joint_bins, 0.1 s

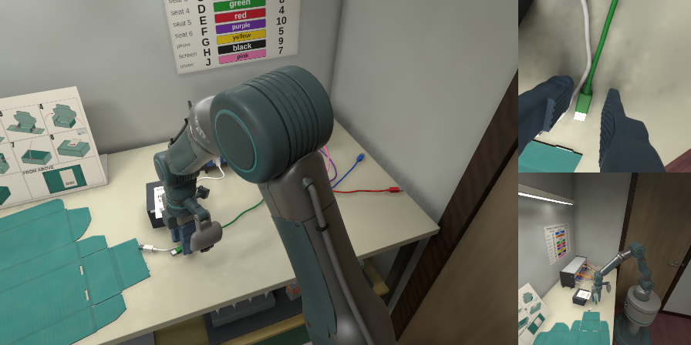R joints -28 24 112 9 47 -95, 442 250 24, -9 8 -99, -89 -45 5, 33. Torso joints 35. Base. Camera -94 175 724, 73 -15 -67, -22 -97 -2

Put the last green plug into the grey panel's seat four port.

128 129 129 128 126 128 95 128 128 128 128
